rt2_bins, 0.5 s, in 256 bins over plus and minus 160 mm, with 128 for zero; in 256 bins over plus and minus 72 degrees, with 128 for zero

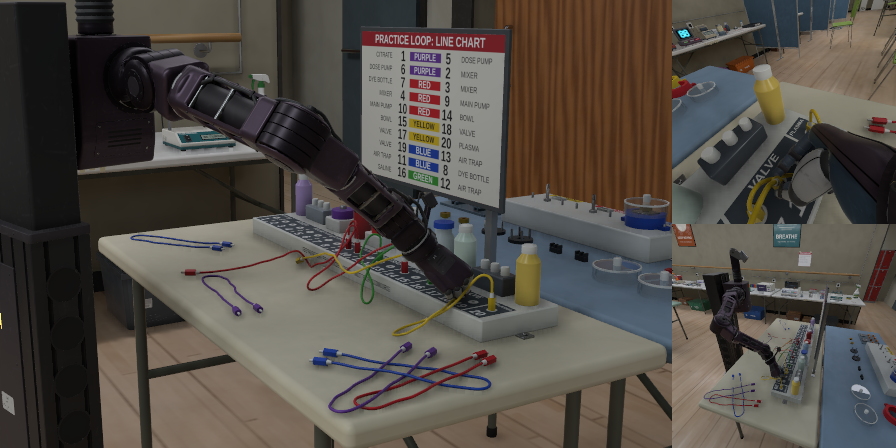R 447 -510 57, 67 25 -70, 6 -95 -29, 0, tips 2 25 104, 15 36 103, 6 38 53, -9 36 47, -18 35 42. Base. Camera -779 -1458 526, 68 70 -22, 72 -70 0

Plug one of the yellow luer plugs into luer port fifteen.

0 128 127 127 128 128 128 255 127 127 130 126 132 132 128 128 128 128 128 128 128 128 128 128 128 128
